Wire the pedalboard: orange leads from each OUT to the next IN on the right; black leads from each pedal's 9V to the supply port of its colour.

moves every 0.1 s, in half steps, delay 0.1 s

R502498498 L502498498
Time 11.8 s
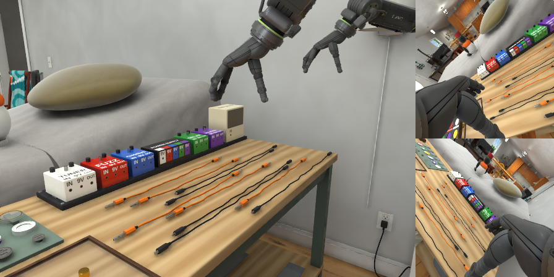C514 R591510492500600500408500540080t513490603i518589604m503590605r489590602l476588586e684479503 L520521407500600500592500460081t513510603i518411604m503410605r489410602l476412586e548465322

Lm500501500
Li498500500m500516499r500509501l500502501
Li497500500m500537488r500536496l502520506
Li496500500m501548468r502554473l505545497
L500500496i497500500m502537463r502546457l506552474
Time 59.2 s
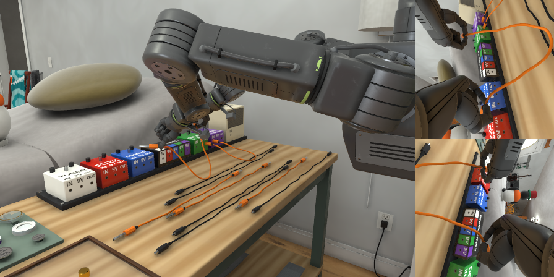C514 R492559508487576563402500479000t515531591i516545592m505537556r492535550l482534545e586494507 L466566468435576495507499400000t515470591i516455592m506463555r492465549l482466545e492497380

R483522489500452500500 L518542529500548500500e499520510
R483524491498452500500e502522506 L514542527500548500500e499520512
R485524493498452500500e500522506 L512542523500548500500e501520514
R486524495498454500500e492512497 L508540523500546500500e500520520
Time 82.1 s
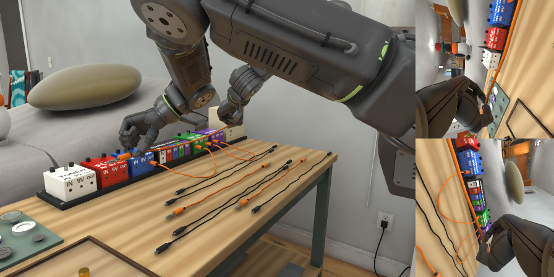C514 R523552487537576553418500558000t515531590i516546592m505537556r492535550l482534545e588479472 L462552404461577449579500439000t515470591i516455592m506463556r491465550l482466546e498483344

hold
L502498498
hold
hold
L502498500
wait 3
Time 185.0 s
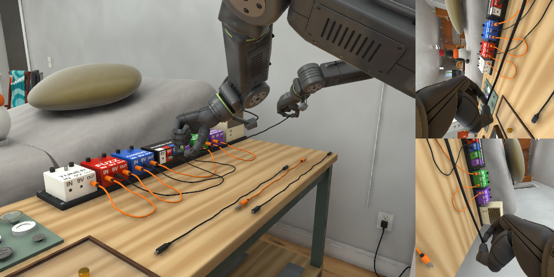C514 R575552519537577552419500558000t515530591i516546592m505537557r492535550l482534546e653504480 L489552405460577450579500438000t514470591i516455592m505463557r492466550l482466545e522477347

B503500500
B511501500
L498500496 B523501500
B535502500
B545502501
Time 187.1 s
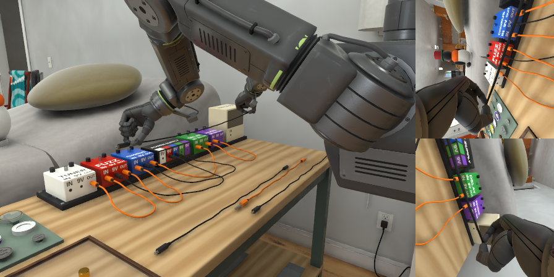C514 R541552541537577552418500558000t515530591i516546592m505537557r492535550l482534546e619504502 L456552426460577449579500438000t514470591i516455592m505463557r492466550l482466545e489477369

hold
hold
hold
R478498476500494500500 L496498498500506500500
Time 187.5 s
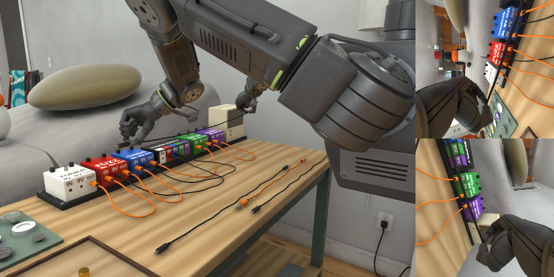C514 R541552541537577552418500558000t515530591i516546592m505537557r492535550l482534546e619504502 L456552426460577449579500438000t514470591i516455592m505463557r492466550l482466545e489477369

R454498452500488500500 L490500497500512500500
R426498426500480500500 L484502499500520500500
R411500413500476500500e430486497 L480504498500524500500
R403500404500472500500 L478504500502528500500
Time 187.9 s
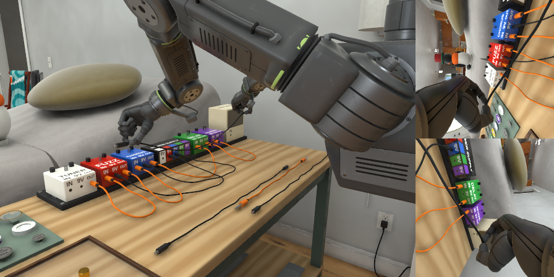C514 R535552536534577554416500554000t515530591i516546592m505537557r492535550l482534546e614503502 L454552427458576451575500434000t514470591i516455592m505463557r492466550l482466545e488477367

R401502402500470500500 L478506500502530500500e481514466
R401504402500470500500 L478508500500530500500e473526460
R401506402500468500500 L478512498500532500500e468536453
R401506402500468500500 L478514498500532500500e466544451
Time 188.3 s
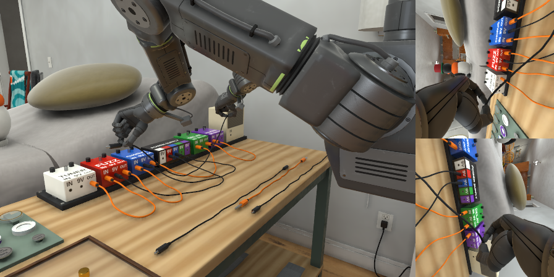C514 R521552523527576559409500541000t515530591i516546592m505537557r492535550l482534546e601501501 L451553427451577458566500424000t514470591i516455592m505463557r492466550l482466545e485479362

R399506402500466502500 L478516498502534500500e466550449
R399508402500466502500 L478518500502534500500e468552449
R401510404500464502500 L478520500502536500500e470558449
R401512406500462500500 L476524500500536500500e474558450
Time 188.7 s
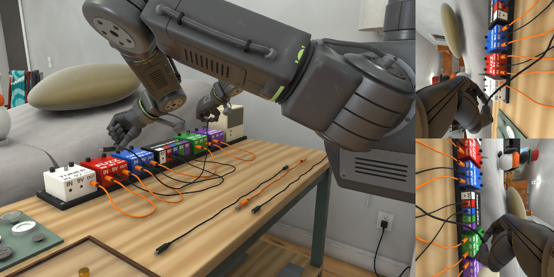C514 R503553507516576563403500524000t514530591i516546592m505537557r492535550l482534546e587501497 L447555428445577467551500414000t514470591i516455592m505463557r492466550l482466545e480486354

R401514406500460500500t500504498 L476528500500538500500e478558450
R401516406500460502500m500500499 L476530500500540500500e482556452
R403516406500458502500t501505498i501496498r499501499l500500499 L476534500502542500500t501496498
R403520410498454502500m500500498 L476536500502544500500m500500499
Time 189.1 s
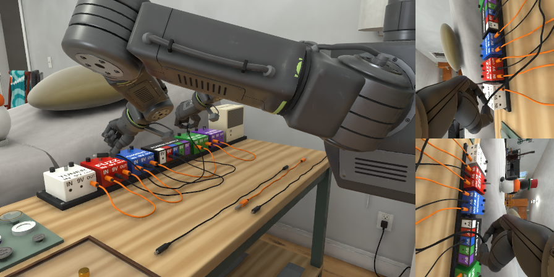C514 R486556492503576565400501503000t514530591i516546592m505537557r492535550l482534546e574502491 L443560429439577479532500405000t514470591i516455592m505463557r492466550l482466545e476495346

R405520412500452502500r500501498e435522455 L476540502502548502500t501495498i501505498r500499499e496520478
R408522419500450502500i500495497l500501499e439520453 L476542502500548500500m500499498l500499499
R414522425500450502500r500500499 L476544502500550500500r500499498
R421524432500450502500 L478544502500550500500i500505497
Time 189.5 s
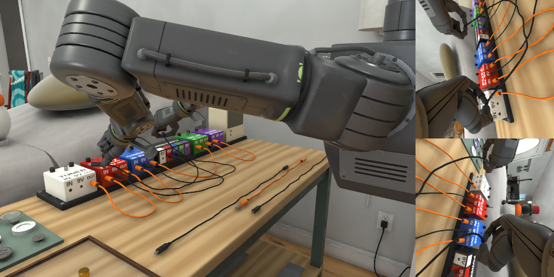C514 R469559477487577563402501478000t514531591i517546592m505537555r492536549l482534545e563505484 L438566430436577496507500400000t514470591i516455592m505463556r492465550l482466545e475499341

R426524440500450502500 L478544502502550500500m500500499l500500499
R434524449500450502500 L480542504502548500500
R439524457500450500500 L479538506502548500500
R447524466500450500500 L479534508502548500500e500506550
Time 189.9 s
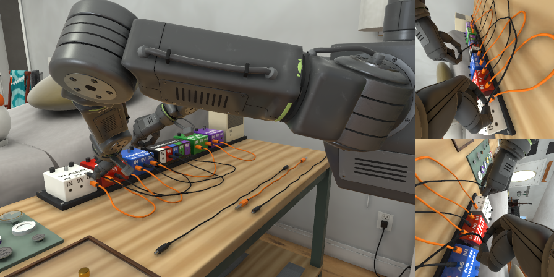C514 R454564465468577556414501449000t515530591i516546592m505537555r491536548l482535544e555509477 L433575431438577516475500403000t514470591i516455592m505463554r492465548l482465544e475500342

R452522474500452502500 L479532506500548500500t501496498i501504498e497526542
R459518483500454504500 L484532505498546500500i501503498m500500501r500500501l501500501e494546532
R467516489500460504500 L486532501498540500500i501504498m500500502e494552526
R472518498500472504500 L488530505498528500500t500495498e496552524
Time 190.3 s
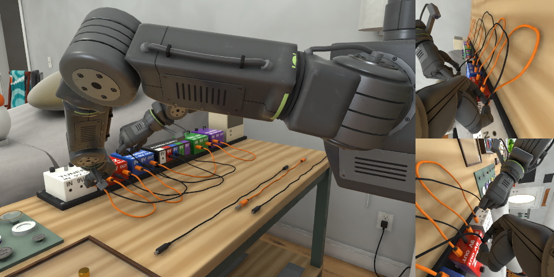C514 R445568460456577546429502430000t515530591i516546592m505537555r491536548l482535544e550515471 L430580433443576531453501412000t515470591i516455592m505463554r492465548l482465544e474503348

R476520500 L487526509i500505497e496550526
R486516503 L489518509i500504498m500500499
Lm500500499
R502500500500500500500 L500500502t501496498m500501500
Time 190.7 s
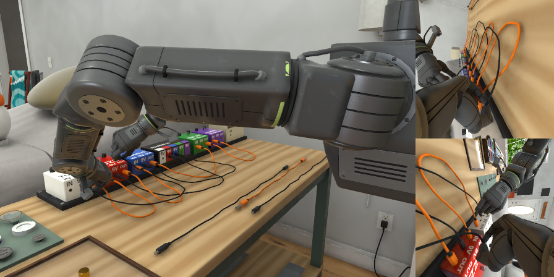C514 R439571459449577539440500420000t515530591i516546592m505537555r491536548l482535544e547523466 L427585434449577538440500420000t514470591i516455592m505463556r492465549l482465545e474510352

Rt500503498i501497498l500499501 Lm500500501r500501501l500501501
Rm500500501r500500501
Rm500500502r500499502 Lm500500501
Rl501500501
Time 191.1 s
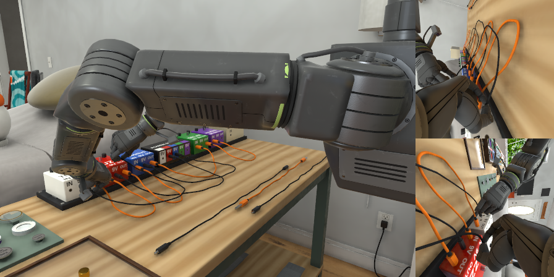C514 R439572459449577538440500420000t515530591i516546592m505537555r491535549l482534545e547524465 L427586434449577539440500420000t515470591i516455593m505463556r492465550l482466545e474510352

hold
R508498501 L504496502
R508498503
hold
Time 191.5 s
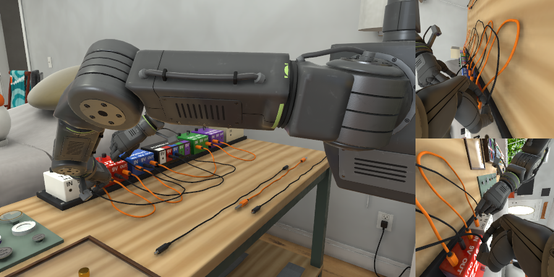C514 R439572459449577539440500420000t514530590i516546592m505537557r492535550l482534545e547524466 L427586434449577538440500420000t515470591i516455593m505463557r492466550l482466546e474510352

L504498502
hold
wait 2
L502498500498502498500
L500498502496502494500
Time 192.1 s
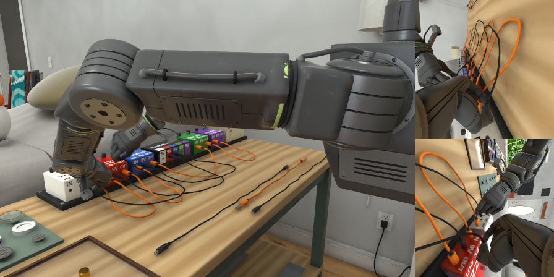C514 R439572459449577539440500420000t514530590i516546592m505537557r492535550l482534545e547524466 L427585435449577538440500420000t515470591i516455593m505463557r492466550l482466546e474510352

L498498502495504492500e504508522
L498500502495502492500
L496500504
L496498506e501518512
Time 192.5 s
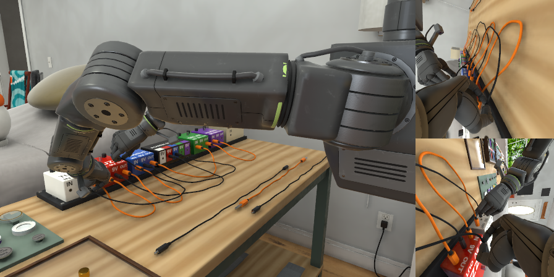C514 R439572459449577539440500420000t514530590i516546592m505537557r492535550l482534545e547523466 L426586435453580537439501421000t515470591i516455593m505463557r492466550l482466546e474511355

L493498508498500500500e501522512
L494498506
L492498505
L493496508
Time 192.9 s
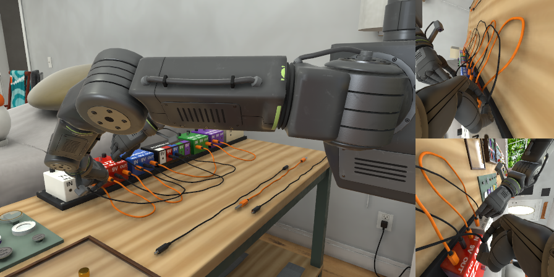C514 R439572459449577539440500420000t514530590i516546592m505537557r492535550l482534545e547523466 L425586436453581536439500421000t515470591i516455592m505463557r492466550l482466546e474513356

hold
hold
Lt499495498
L500498502i501505497
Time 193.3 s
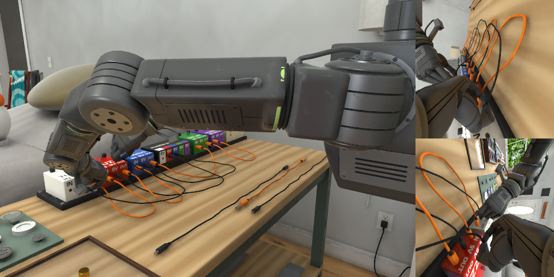C514 R439572459449577539440500420000t514530590i516546592m505537557r492535550l482534545e547524466 L424586437453581536439500421000t516471591i516455592m505463557r492466550l482466546e475514357

Lt499494497m500500499r499499499l500499499
hold
Lm500499498
Lr500500499l500500499
L498498502
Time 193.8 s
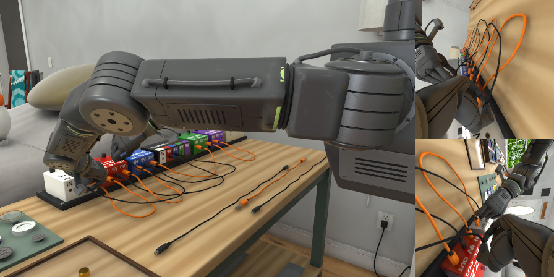C514 R439572459449577539440500420000t514530590i516546592m505537557r492535550l482534545e547524466 L424586437453581536439500421000t516470591i516455592m505463555r491465549l482465545e475514357

Re496504496 L494498504e501520508
L491498507
L487498509
L485498509
